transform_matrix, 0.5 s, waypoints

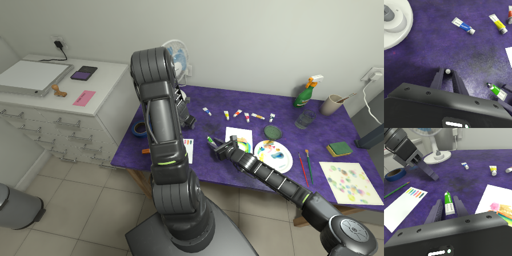R 388 401 19, 5 85 -53, 100 -6 1, 34. L 352 565 17, 35 13 -93, 34 -94 0, 26. Camera 15 64 790, 35 50 -80, 82 -57 0
right matrix: 0.025 0.998 0.049 0.388 0.531 -0.055 0.846 0.401 0.847 0.005 -0.531 0.019; gripper: 0.034
left matrix: 0.871 0.341 0.352 0.352 0.316 -0.940 0.128 0.565 0.375 -0.001 -0.927 0.017; gripper: 0.026

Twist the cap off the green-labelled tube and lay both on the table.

right matrix: 0.023 0.999 0.047 0.386 0.530 -0.052 0.846 0.355 0.848 0.005 -0.530 0.083; gripper: 0.043
left matrix: 0.870 0.343 0.354 0.325 0.317 -0.939 0.130 0.555 0.377 -0.001 -0.926 0.083; gripper: 0.038
